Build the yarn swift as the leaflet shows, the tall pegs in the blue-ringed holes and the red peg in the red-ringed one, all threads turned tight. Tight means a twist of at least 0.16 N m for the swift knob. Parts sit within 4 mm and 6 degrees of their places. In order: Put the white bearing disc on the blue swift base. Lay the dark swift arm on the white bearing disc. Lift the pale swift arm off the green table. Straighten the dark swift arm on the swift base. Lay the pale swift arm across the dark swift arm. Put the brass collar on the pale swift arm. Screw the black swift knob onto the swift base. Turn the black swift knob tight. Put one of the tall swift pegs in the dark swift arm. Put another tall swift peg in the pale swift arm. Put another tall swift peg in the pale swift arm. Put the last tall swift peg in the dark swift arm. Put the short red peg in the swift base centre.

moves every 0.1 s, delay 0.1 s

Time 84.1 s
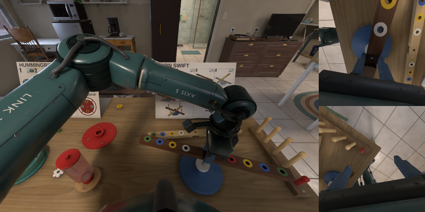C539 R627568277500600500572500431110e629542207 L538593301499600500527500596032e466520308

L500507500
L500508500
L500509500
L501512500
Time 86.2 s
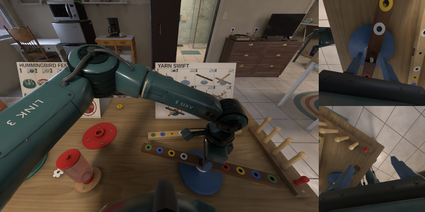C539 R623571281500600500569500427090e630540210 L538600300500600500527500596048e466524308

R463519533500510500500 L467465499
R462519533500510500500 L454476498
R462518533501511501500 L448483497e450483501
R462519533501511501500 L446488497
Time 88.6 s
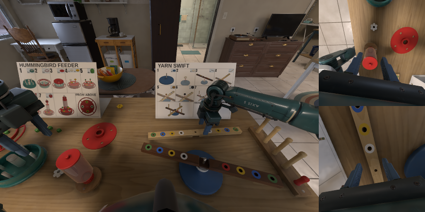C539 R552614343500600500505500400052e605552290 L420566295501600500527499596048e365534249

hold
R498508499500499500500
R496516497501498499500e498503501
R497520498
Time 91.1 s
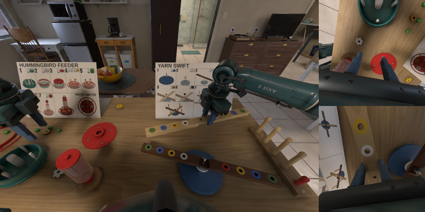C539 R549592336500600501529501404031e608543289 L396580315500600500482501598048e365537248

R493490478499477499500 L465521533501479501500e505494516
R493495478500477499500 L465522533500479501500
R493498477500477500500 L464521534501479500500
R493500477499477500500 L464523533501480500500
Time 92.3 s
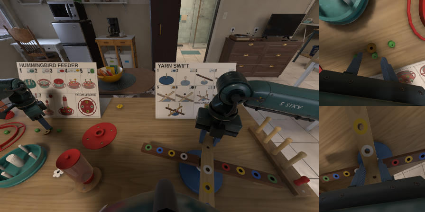C539 R540592309500600501596500471031e611542286 L358614349500600499419501559048e377540279

hold
hold
R499501496499498500500 L501499501
hold
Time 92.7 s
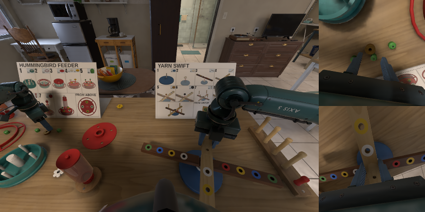C539 R540593309500600501596500472031e611543286 L357616349500600500419500558048e377541280

hold
R499504491499497500500
R499508487499496500500
R499511487
R499512488
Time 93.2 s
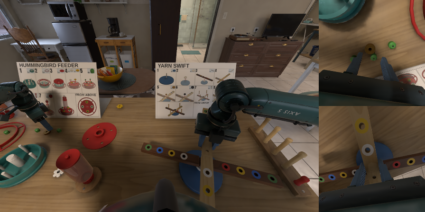C539 R540595308500600503596500472032e612544285 L357616349500600500419500559048e377541280

R498510489
R498507489
R498506490
R498506490498495501500
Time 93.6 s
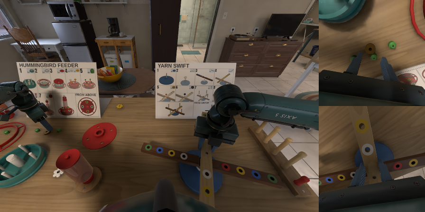C539 R540598308500600502596500471032e612545285 L357616349500600500419500559048e377541280

R498508490
R498509491
R498512491
R498513491
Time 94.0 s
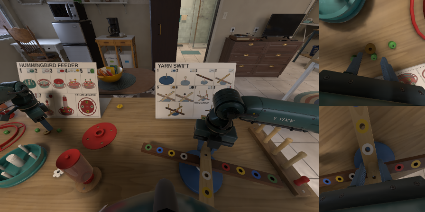C539 R540601307500600501596500472032e612547285 L357616349500600500419500559048e377541280

R499515491
R499519492
R499521492
R499521492
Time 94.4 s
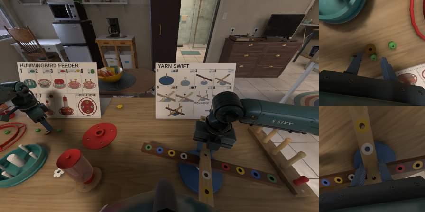C539 R540603308500600502596501472032e612548285 L357616349500600500419500559048e377541281

hold
hold
hold
R499509491
R499502491
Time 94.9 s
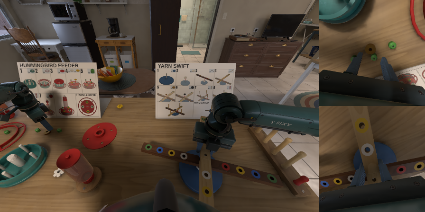C539 R540603308500600502596501472032e612548285 L357616349500600500419500559048e377541280

R499494492
R499487492
R499483491
R499485491
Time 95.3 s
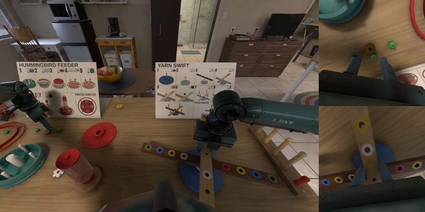C539 R540600307500600503596501472032e612547284 L357616349500600500419500559048e377540280

R498492491
hold
hold
hold
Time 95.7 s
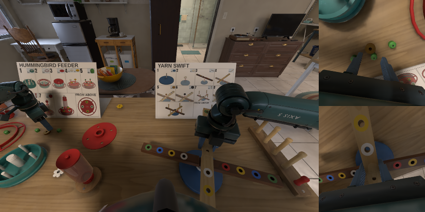C539 R540596308499600503596501472032e612545284 L357616349500600500419500559048e377540280

R498507487498495498500
R497512483498494497500
R497512484498494497500
R498508487
R498506489
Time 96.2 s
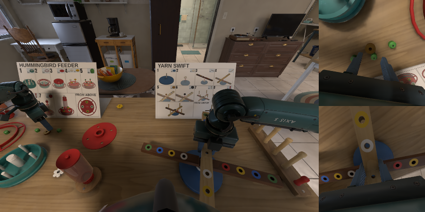C539 R540600306503600503597498474032e611547285 L357616349500600500419500559048e377540280

R499506490
R499507491
R499509491
R498511492
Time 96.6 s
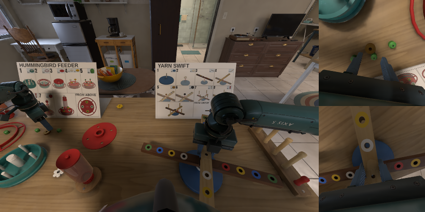C539 R540602305503600502597498474032e611548285 L357616349500600500419500559048e377540280

R498512492
R498517492
R498521492
R498524492
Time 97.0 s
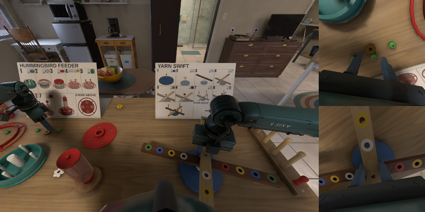C539 R540603306503600503597498474032e611549286 L357616349500600500419500559048e377541281

R499526492
R500500502500500500500
R500501502499500500500
hold
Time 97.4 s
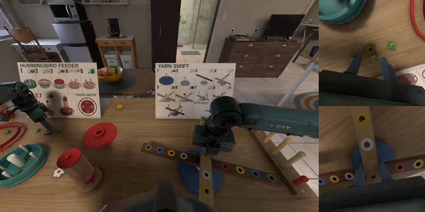C539 R540603306502600503596499473032e611549285 L357616349500600500419500559048e377541280

hold
hold
R500495498500498500500
R500490497
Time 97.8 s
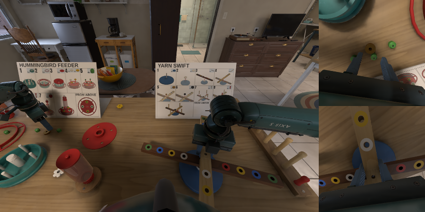C539 R540604306502600503596499473032e611549285 L357616349500600500419500559048e377540280

R500487497500497500500
R500488496
R500493496499496500500
R500497496
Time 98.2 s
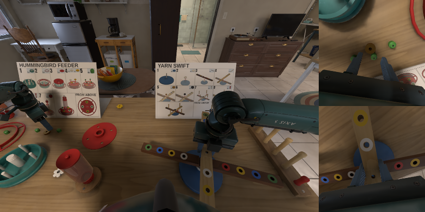C539 R540599306502600505596499473032e611547285 L357616349500600500419500559048e377540280

hold
hold
R499502492501495498500
R498505488504494496500
R498506488503494496500
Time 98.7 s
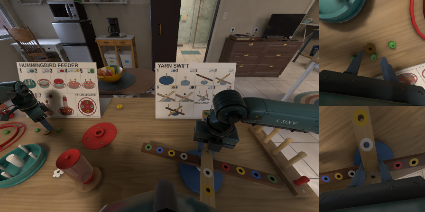C539 R540599306503600507596499474032e611547285 L357616349500600500419500559048e377540280

R498505489
R499505491
R499506492
R499507492
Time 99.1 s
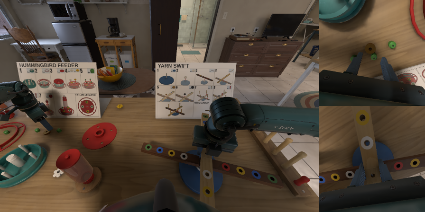C539 R540601305506599511597497476033e610548286 L357616349500600500419500559048e377540280

R498508492
R498510493
R499512493
R499517492
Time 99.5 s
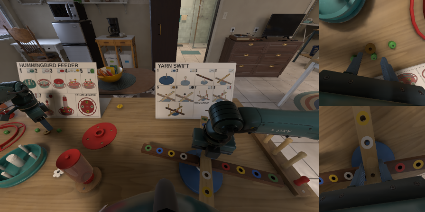C539 R540603305506599511597497476033e610549286 L357616349500600500419500559048e377540280

R499521492
R499524492 L500501501
R499525492
R500500502500500500500
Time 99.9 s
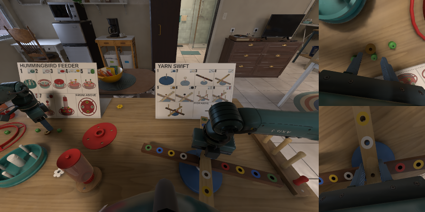C539 R540604305506599512597497475033e610549286 L357616349500600500419500559048e377541281

hold
R500501501
hold
hold
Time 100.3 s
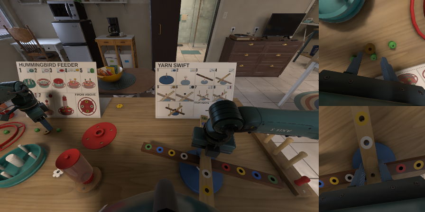C539 R540603305506599512597497474032e610549286 L357616349500600500419500559048e377540280

hold
hold
R500496497499498500500
R500492495499497500500
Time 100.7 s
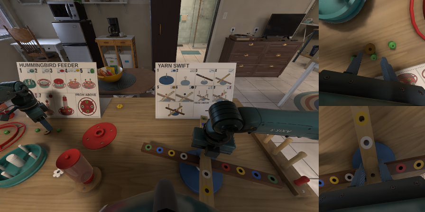C539 R540603305506599512596497474032e610549286 L357616349500600500419500559048e377540280

R500490494499496500500
R500491493
R500494493498496501500
hold
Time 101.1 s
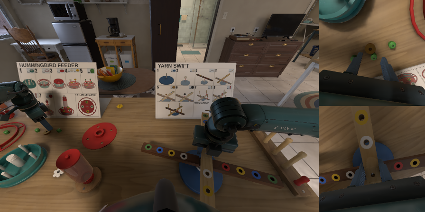C539 R540600305506599512597497474033e610547286 L357616349500600500419500559048e377540280

hold
hold
R496501490502495499500
R495502487506494498500
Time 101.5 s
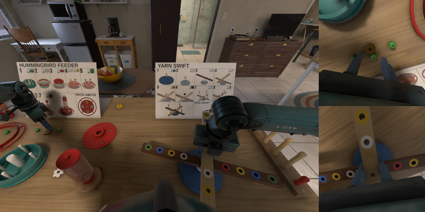C539 R540599305505599512597498475033e611547286 L357616349500600500419500559048e377540280

R496504487
R498504489
R499505491
R499506492
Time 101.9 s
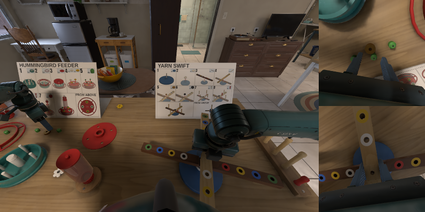C539 R539600304507598518597498476032e610548287 L357616349500600500419500559048e377540280

R498507492
R498508492
R499510492
R499513493499495500500
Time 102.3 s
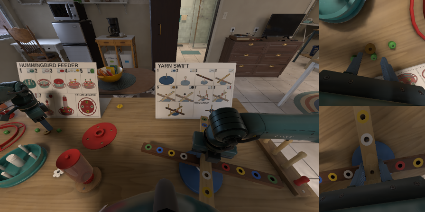C539 R539603303507598518597497476033e610549286 L357616349500600500419500559048e377540280

R499518492
R499522492
R499525492
R499526492
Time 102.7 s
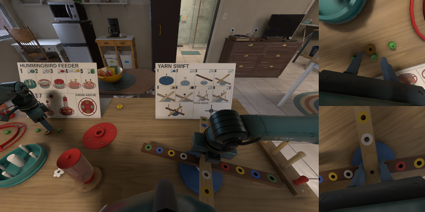C539 R539603304507598521597498476033e610550287 L357616349500600500419500559048e377541281

R500501502500500500500
hold
R500501501
hold
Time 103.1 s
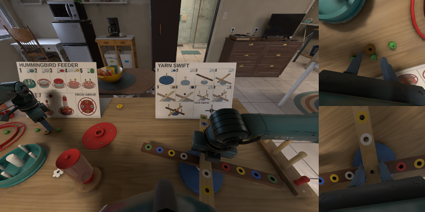C539 R539603304507597521597499474032e610549286 L357616349500600500419500559048e377540280

hold
R501494496498496499500 L500501500
R502488494497495499500
R501490494
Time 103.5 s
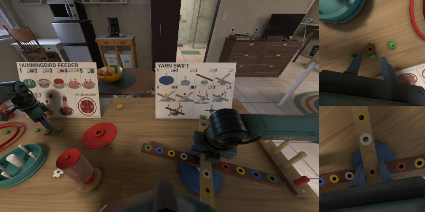C539 R539602304508598521597498474032e610549286 L357616349500600500419500559048e377540280

R500496494498495500500
hold
R499500495
R499499497 L500500500500499500500
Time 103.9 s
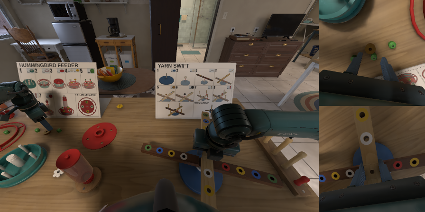C539 R540600304507598520597497476033e610548286 L357616349500600500419500559048e377540280

R501494506499498500500 L500498499500495500500
R502488517499500500500 L499496497500490500500
R501486526500507500500 L499497495500487500500
R497488529500516500500 L499499495500485500500
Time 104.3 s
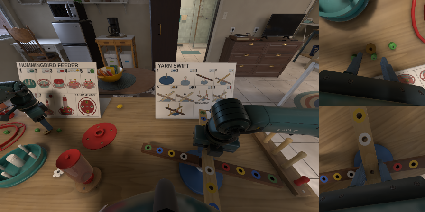C539 R540597307507598518597497477032e610546286 L357615349500600500415500553048e376540279

R493492528500522500500 L499500496499483500500
R491496527501525500500 L499500496499482500500
R493499524501527500500 L499500495500482500500
R496500522501527501500 L499500494500483500500
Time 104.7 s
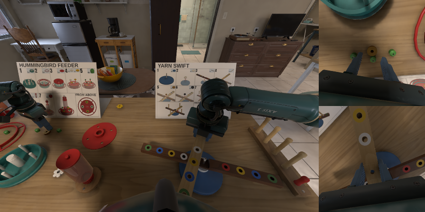C539 R538594319513598515586497449032e603545292 L357615347500600500405500531048e375540277

R500500520500527501500e488497508 L499500495500484500500
R504501519500528500500e493488506 L499500496500485500500
R509502519500528500500e497490503 L500501497500491500500
R513505519501526500500
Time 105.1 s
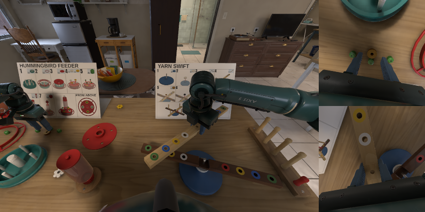C539 R538595328518598509558497419032e598544296 L356615345500600500400500507048e374539275

R517513519501524500500
R518523518500522500500
R514533515500517500500
R509539510501510500500
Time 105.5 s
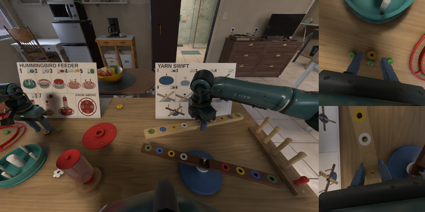C539 R544600336520598502525497403032e598545296 L356615344500600500400500504048e374539274

R504537505501505500500
R501528501
R500515500
hold
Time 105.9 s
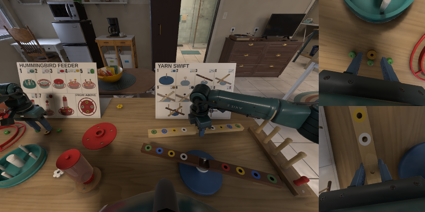C539 R547615338521598501515497401032e597552296 L356615344500600500400500504048e374539274

hold
hold
R500504501502502496500
R500509502503503492500
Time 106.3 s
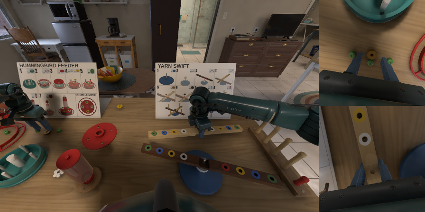C539 R547617338521598501515498401032e597553296 L356615344500600500400500504048e374539274

R499511501502502494500
R499509501
R500506500
R500503500500500500520
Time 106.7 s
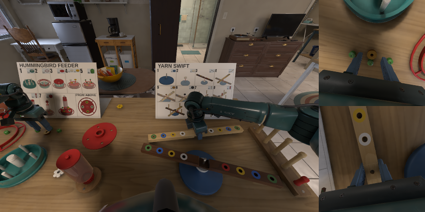C539 R547621339528596503512499401032e594554297 L356615344500600500400500504048e374539274

L499500500
hold
hold
hold
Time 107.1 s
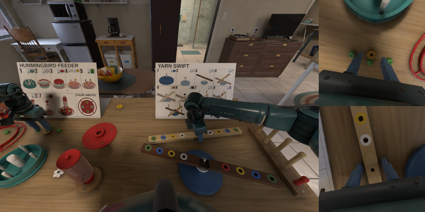C539 R547622339528596503512499401052e594555297 L356615344500600500400500504048e374539275

hold
R501500500500500501500
R504500501499500508500
R508500501498500515500
R511501501498500519500
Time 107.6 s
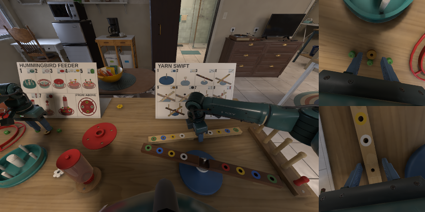C539 R548622339524597502512499401052e596555296 L356615344500600500400500504048e374539274

R510502501498500519500
R506502501499500512500
hold
hold
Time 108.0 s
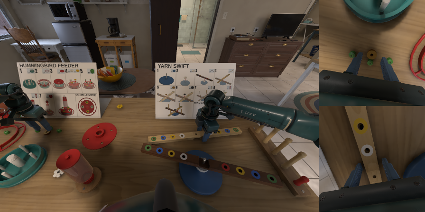C539 R551622339500600500512500401052e605556289 L356615344500600500400500504048e374539275

hold
L500506500
L500512500
L500515500
